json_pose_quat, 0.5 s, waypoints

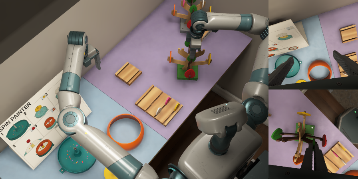R 524 -393 233, 0 0 -100, -68 73 0, 5. L 749 101 307, 0 0 -100, 0 -100 0, 128. Camera -81 495 1636, 40 -33 -86, -67 -75 -3
{"right": {"position": [0.524, -0.393, 0.233], "rotation": [0.001, -0.368, 0.930, 0.000], "gripper": 0.005}, "left": {"position": [0.749, 0.101, 0.307], "rotation": [0.000, 1.000, 0.000, -0.001], "gripper": 0.128}}

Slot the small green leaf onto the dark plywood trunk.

{"right": {"position": [0.525, -0.392, 0.231], "gripper": 0.017}}
